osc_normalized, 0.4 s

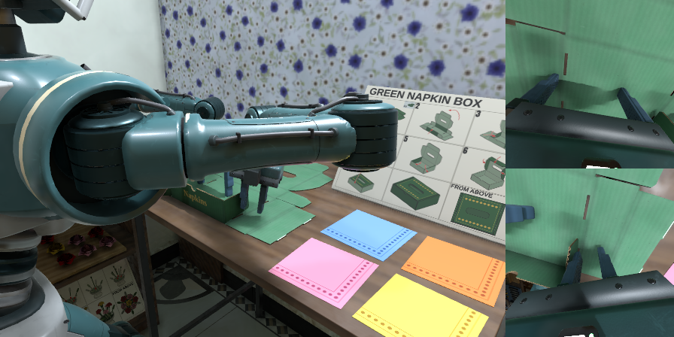R 411 -104 34, 0 16 -99, 44 -89 -15, 30. L 453 81 15, 1 0 -100, -2 -100 0, 110. Base. Camera -130 -625 421, 67 64 -37, 69 -73 -1

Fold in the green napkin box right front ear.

[-0.068, 0.178, -0.019, 0.019, 0.072, -0.432, 0.46, 0.000, 0.000, 0.000, 0.000, 0.000, 0.000, -1.00, 0.000, 0.000, 0.000]
